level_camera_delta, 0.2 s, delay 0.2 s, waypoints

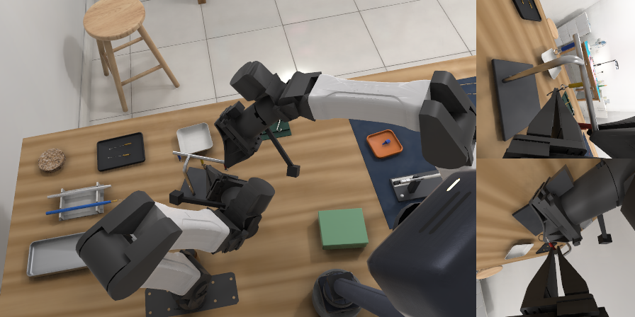R -93 783 473, -75 65 -11, -25 -43 -87, 8. L -149 835 489, -26 38 89, 49 -74 46, 0. Camera 911, -8 85 52, 100 10 0

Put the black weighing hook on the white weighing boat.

R500500500499501499496 L501499500504497495499
